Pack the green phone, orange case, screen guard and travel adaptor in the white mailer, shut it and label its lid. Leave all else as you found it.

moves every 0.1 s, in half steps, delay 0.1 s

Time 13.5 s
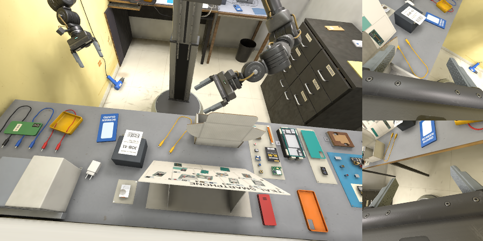C556 R399641426545561435412543481110e375593533 L529627358420557484475493597110e620591419

hold
L500486502
L502466508
L502440510
L500420510
L498404506
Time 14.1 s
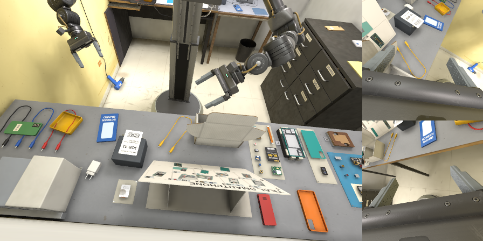C556 R399641426545561435412543481110e375593533 L529615360420557483475493597110e623587418

L498400500
L498400494
L498406492
L500422492e502446478
L502446494e506452484
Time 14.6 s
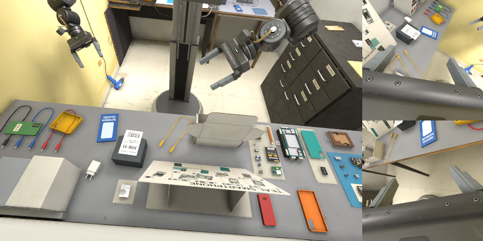C556 R399641426545561435412543481110e375593533 L528591359420557483475493597110e623574411

L502466496
hold
hold
hold
hold
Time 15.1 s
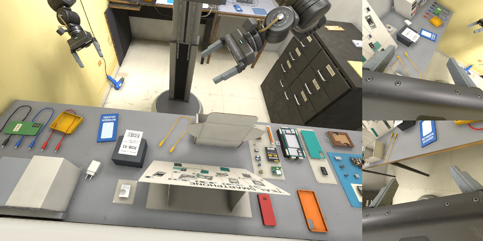C556 R399641426545561435412543481110e375593533 L529587358420557484475493597110e624570410

B500500506
B500500521
L504500500 B500500539
R504498498 B500500552
R506498496 L508500500 B500500554
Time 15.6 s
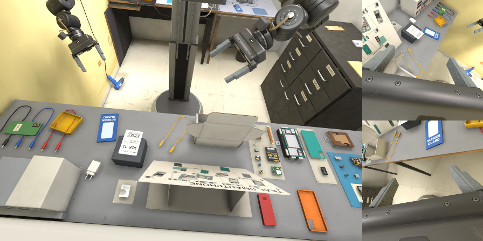C556 R408641415551561439414543472110e374593518 L544587360422557476466493594110e634570421

L506500500 B500500547
R500500502 B500500530
L494498502 B501500510
R492502504 L488498502 B508500497
B520500490
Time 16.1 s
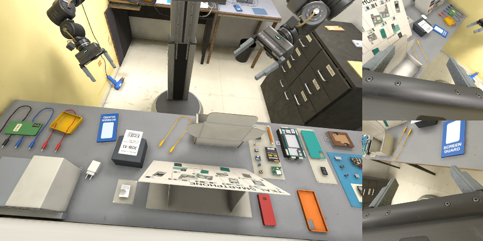C556 R419640405556561444417543464110e375593504 L559586363424557468457493590110e642570431

L498504492 B533500485
B544499480
B553499477
L498504492 B559499476
B563499474
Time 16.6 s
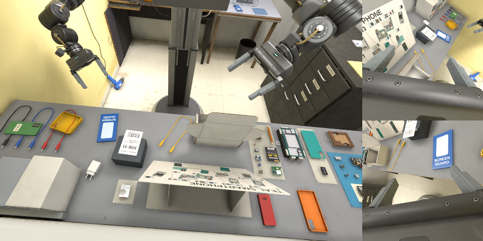C556 R411640387552561441415543470110e374593489 L548587335422557474464493593110e636570397

B563498472
R498500502 B561498473
B557499477
B550499481
B540499483
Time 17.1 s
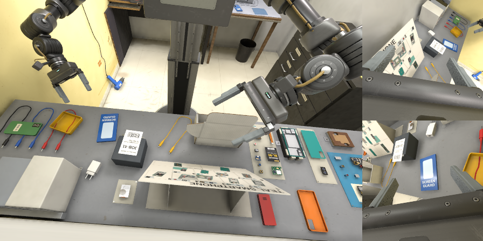C556 R399641365546562436413543478110e372592471 L530587300420557482473493596110e624570355

R502496506 B529499487
L502494510 B517500494
hold
R504496506
hold
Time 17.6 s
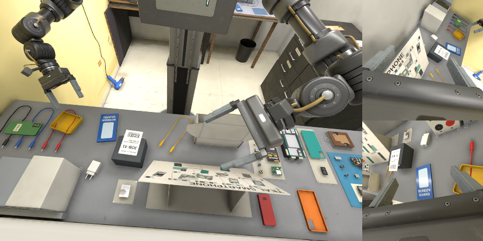C556 R396641360545561435412543480110e372592467 L525587292420557484475493597110e621570344

hold
hold
hold
hold
hold
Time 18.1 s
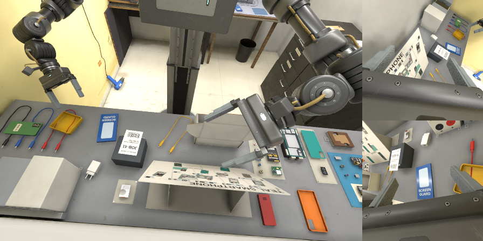C556 R396641360545561435412543481110e372593467 L525587292420557483475493597110e621570344

hold
hold
R490504496504508500482
R480508494506516500500
R470512492510524500500
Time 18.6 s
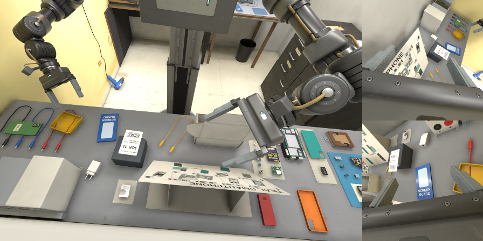C556 R394641360541563434411544486110e372593467 L525587292420557483475493597110e621570344

R462514492514530502500
R458514490514534502500
R458516490514536502500
R458518492514536502500
R456516492516536502500
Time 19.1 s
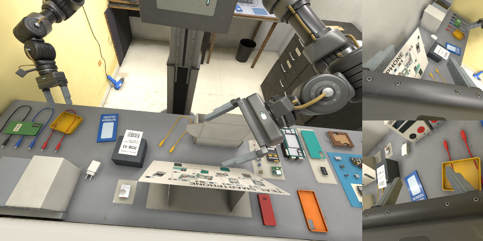C556 R383645357520572433411542519092e373594465 L526587292420557483475493597110e621570344

R458516492516534502500
R458516492514534502500
R458516492514536502500
R458514492514536502500
R458514494514534502500
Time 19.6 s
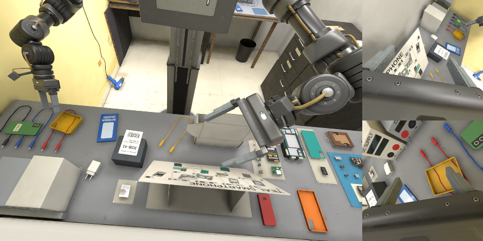C556 R372650355498580440422536552092e371595458 L526587292420557483475493597110e621570344

R458516494516534500500
R458516494516536500500
R458516494516536502500e503512450
R460516494514534502500
R462516496514534502500
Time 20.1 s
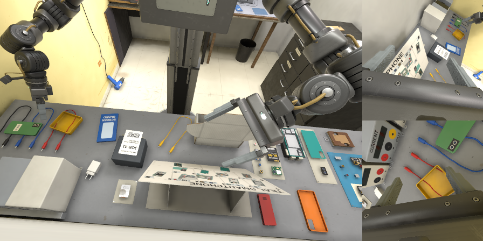C556 R361654353481587455443527578092e371597446 L526587292420557483475493597110e621570344

R460514496516536502500
R460514496516536502500
R460514494514534502500
R462514496514534500500e505496436
R462514498516536500500e501486432
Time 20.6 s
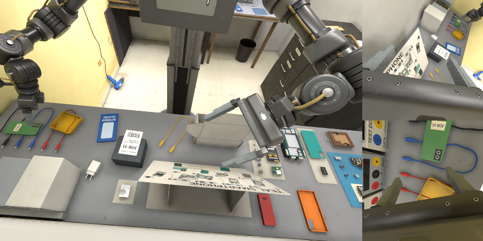C556 R350658352469592476471515594092e373598430 L526587292420557483475493597110e621570344

R462512498516536502500
R462514496516534502500
R464518496514532502500
R466532498512528502500
R472548500508522502500
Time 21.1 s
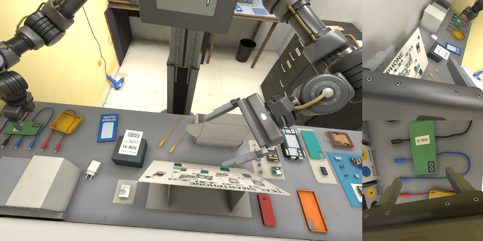C556 R340663351464593499501502600092e375595413 L526587292420557483475493597110e621570344

R480552502
R488546502
R494526502500500500500
hold
hold
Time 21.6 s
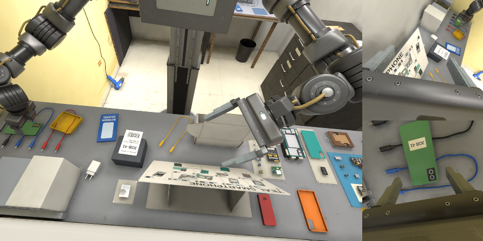C556 R337672351463593502506500600092e377596411 L525587293420557483475493597110e621570344

hold
R496520500
R492538500
R494542500
R496532500
